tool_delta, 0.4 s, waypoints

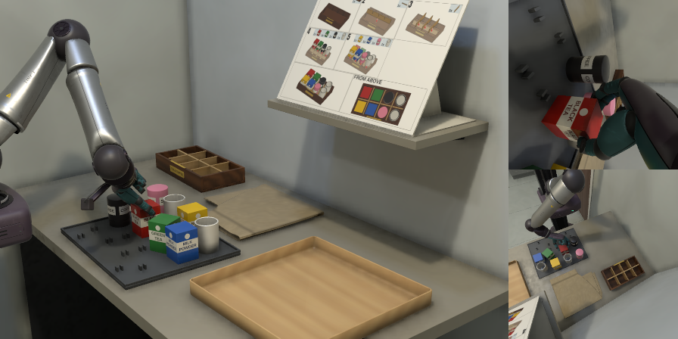R -281 641 1652, 53 77 36, -56 0 83, 50, tips 15 15 124, 24 80 126, 6 79 125, -10 41 63, -21 39 57. Base. Camera 717, -1 32 95, 100 2 0

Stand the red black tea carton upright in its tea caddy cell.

R488500485499500499485t501510499i499495500m500493499r500500496l500501497 B500500500
